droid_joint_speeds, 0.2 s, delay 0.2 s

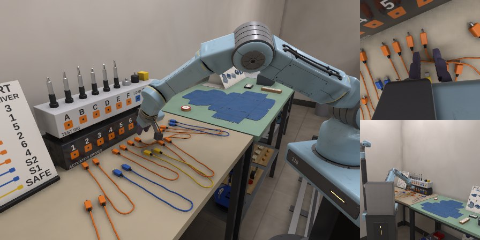R joints 0 60 -35 78 19 29 12, 704 -273 922, 30 -40 -86, -80 -59 0, 24. Torso joints 567. Base. Camera 733 525 1325, -20 -89 -41, -98 22 1

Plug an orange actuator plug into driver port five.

[0.11, 0.18, 0.06, -0.19, 0.02, -0.03, -0.01, 0.66, 0.000, 0.000, 0.000, 0.00]
